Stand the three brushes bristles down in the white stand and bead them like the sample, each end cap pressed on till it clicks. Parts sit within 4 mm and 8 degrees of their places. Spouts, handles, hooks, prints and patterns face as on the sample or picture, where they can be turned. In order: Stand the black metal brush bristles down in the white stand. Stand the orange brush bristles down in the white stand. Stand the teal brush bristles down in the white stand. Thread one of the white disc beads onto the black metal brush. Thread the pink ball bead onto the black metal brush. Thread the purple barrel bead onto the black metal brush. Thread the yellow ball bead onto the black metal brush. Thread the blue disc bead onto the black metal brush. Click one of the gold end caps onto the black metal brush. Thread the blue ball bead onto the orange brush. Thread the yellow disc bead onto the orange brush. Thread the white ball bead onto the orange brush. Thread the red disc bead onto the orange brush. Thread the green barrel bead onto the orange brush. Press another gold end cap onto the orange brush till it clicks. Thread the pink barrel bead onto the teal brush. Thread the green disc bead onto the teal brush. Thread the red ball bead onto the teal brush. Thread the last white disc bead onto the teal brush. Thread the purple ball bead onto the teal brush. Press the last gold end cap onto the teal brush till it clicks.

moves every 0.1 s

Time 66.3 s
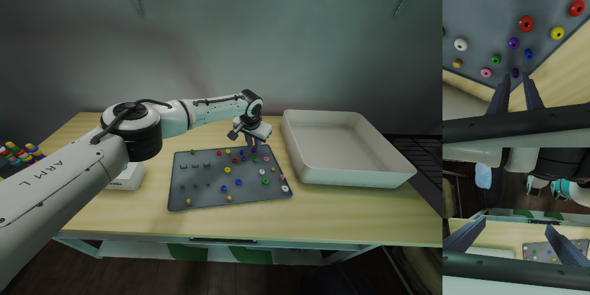C544 R575541255500600500401500512128e633509223 L538620373524593529423500564025e465544306

L500513500
L500509500
L500504500
L500501500
L500500500500500500475
hold
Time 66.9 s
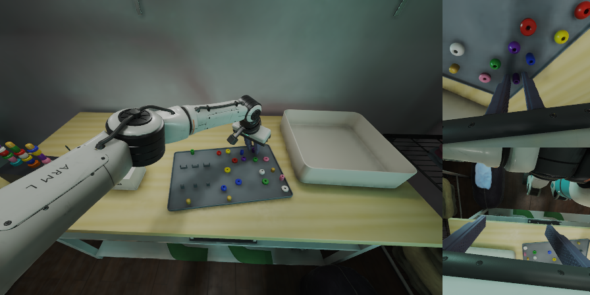C544 R575541255500600500401500512128e633509223 L538624373524593529423500564025e466547306

L500500500
hold
hold
hold
L500492500
L498483500
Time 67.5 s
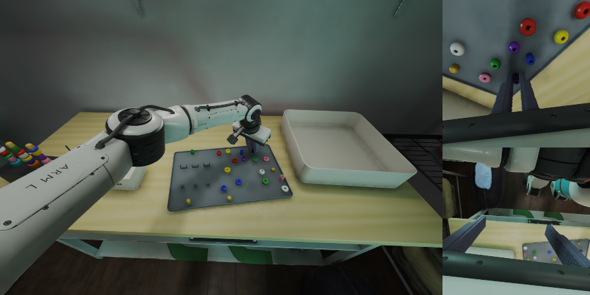C544 R575541255500600500401500512128e633509223 L538623373524593529423500564014e465546306

L489472498
L478467495e466474510
L464472492499501500500e453474509
L454482489499501500500
L450486489
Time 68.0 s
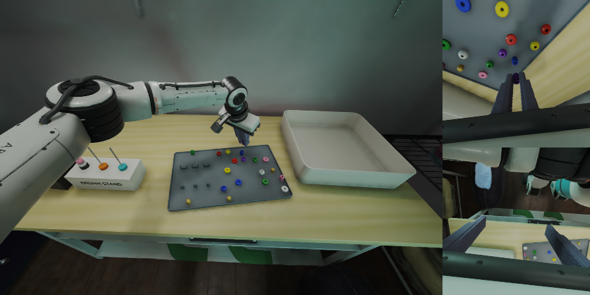C544 R575542255500600500401500512128e633510223 L523609370524592530423500564014e444535310

L449487489
L449487489e448488492
L449487488499501500500e451488489
L449487489
L449487489
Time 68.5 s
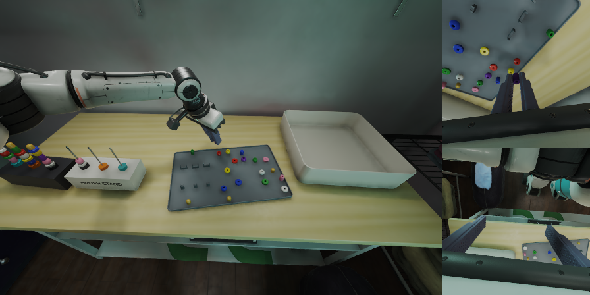C544 R575541255500600500401500512128e633510223 L496601364525592529424500565014e415530305

L450487489
L450487489499501501500
L450487489e462495475
L450487489e463495472
L450487489e466498471
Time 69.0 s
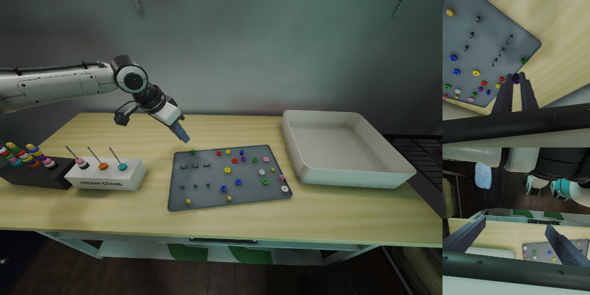C544 R575541255500600500401500512128e633510223 L468594358525593529424500565014e392528292

L450487490e468500469
L450487489
L450487489500501500500
L450487489
L450487489
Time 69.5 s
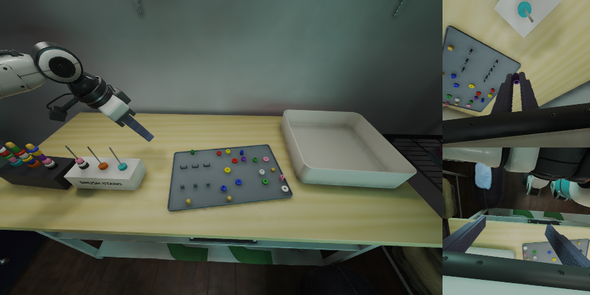C544 R575541255500600500401500512128e633510223 L440586352526592529425500566014e376529274

L450487490
L450487490
L450487489
L450488489499501501500
L450489489
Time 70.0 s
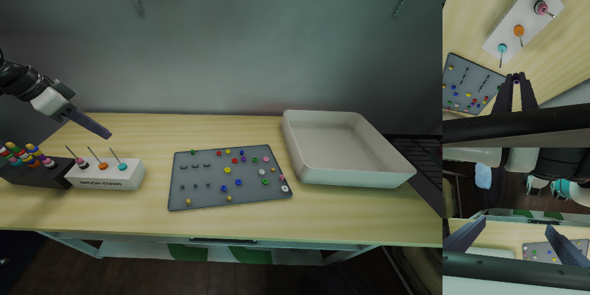C544 R575541255500600500401500512128e633510223 L412579347525593528426500567014e368533259

L450490489
L450493489
L453495490
L465498493
L478499496
